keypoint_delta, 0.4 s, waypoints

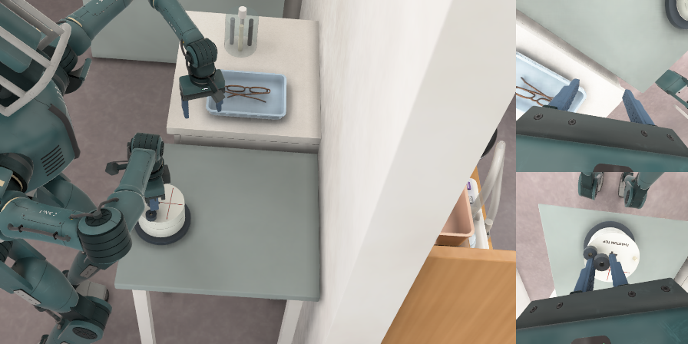R -165 1397 940, 0 100 0, -29 0 96, 26. L -57 1378 1226, 1 100 1, -95 1 -31, 80. Base. Camera 2347, 5 80 60, 100 -7 0

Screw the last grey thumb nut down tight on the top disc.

R512508579520500522479500478 L500500500 B500500500
